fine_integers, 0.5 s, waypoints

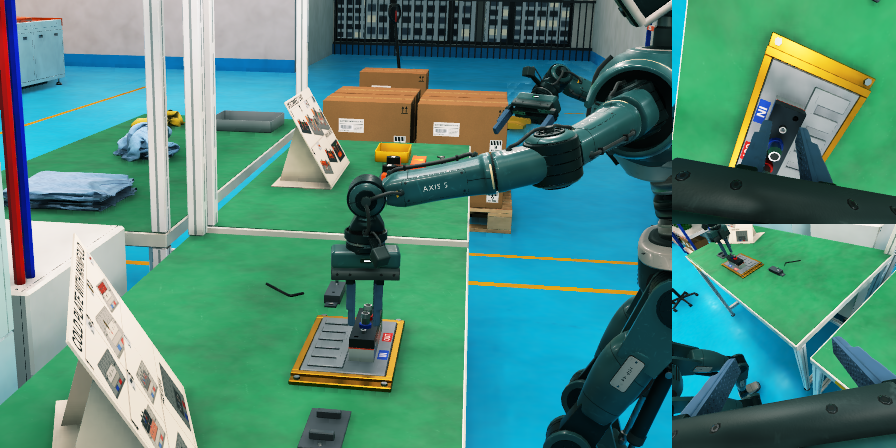R 365 -287 270, 29 77 -57, 94 -35 0, 110. L 415 634 85, 0 -1 -100, 92 40 0, 30. Base. Camera -86 1964 626, 37 -89 -26, -92 -39 2
36522,-28670,26999,-19707,-13634,-10289,11000,41526,63386,8546,17201,26208,-92,2985,0,0,0

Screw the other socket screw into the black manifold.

36529,-28705,27014,-19705,-13628,-10288,11000,45480,56135,14984,19131,24820,-41,4529,1,-46,4
